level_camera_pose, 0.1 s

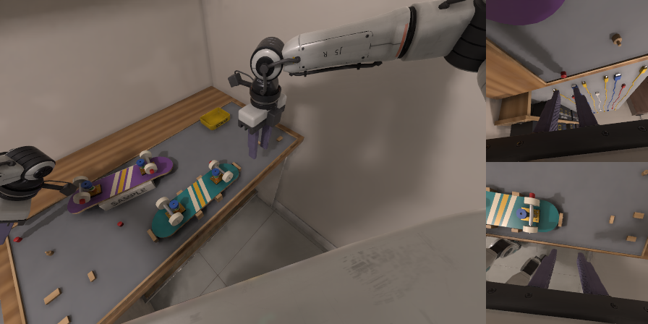R 48 402 365, -1 100 0, 69 0 73, 44. L -644 481 136, -64 65 -41, 54 -1 -84, 29. Base. Camera 1348, 0 79 62, 100 0 0
R512601341499600500569500573044 L339620284436565459554499416029 B500500500

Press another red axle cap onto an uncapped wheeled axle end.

L338622284435565460552500415029
